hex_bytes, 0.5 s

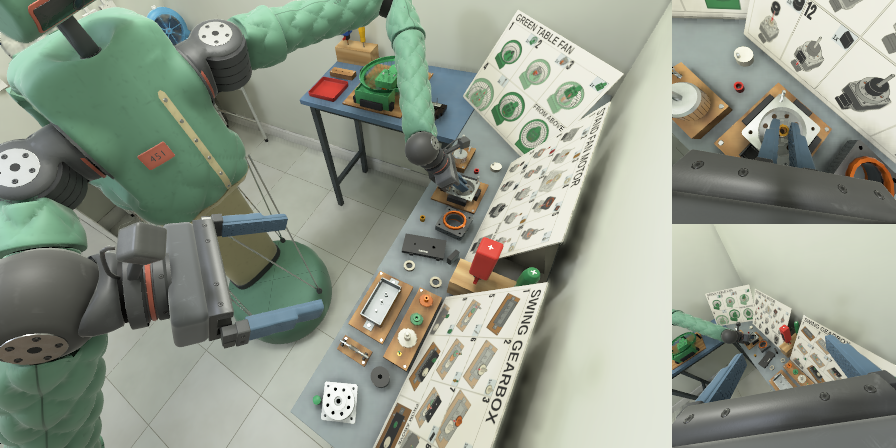R -105 299 162, 81 48 34, 39 0 -92, 110. L 242 783 633, 60 80 -2, -4 0 -100, 14. Camera 824, -15 81 56, 98 18 0

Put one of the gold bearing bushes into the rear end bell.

8008008008008008000007E4806824800800800EF0
